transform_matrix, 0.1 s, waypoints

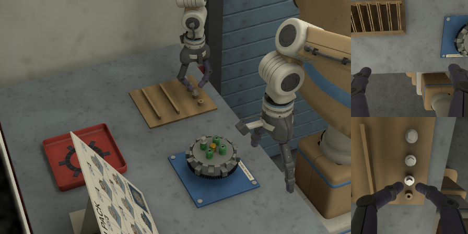R 274 -387 56, 0 0 -100, -100 0 0, 19, tips 0 -18 146, 0 17 147. L 346 170 249, 0 0 -100, 0 -100 0, 126, tips 0 75 146, 0 -74 147. Base. Camera 859 921 1128, -28 -71 -64, -92 39 -3
right matrix: 0.002 -1.000 -0.004 0.274 -1.000 -0.002 0.003 -0.387 -0.003 0.004 -1.000 0.056; gripper: 0.019; thumb: 0.000 -0.018 0.146; index: 0.000 0.017 0.147
left matrix: 1.000 0.000 -0.002 0.346 0.000 -1.000 0.002 0.170 -0.002 -0.002 -1.000 0.249; gripper: 0.126; thumb: 0.000 0.075 0.146; index: 0.000 -0.074 0.147
base: 0.000 0.000 0.000

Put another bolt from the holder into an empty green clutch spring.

right matrix: -0.015 -1.000 -0.004 0.274 -1.000 0.015 0.001 -0.387 -0.001 0.004 -1.000 0.052; thumb: 0.000 -0.017 0.146; index: 0.000 0.018 0.147
left matrix: 1.000 0.000 -0.001 0.347 0.000 -1.000 0.001 0.170 -0.001 -0.001 -1.000 0.249
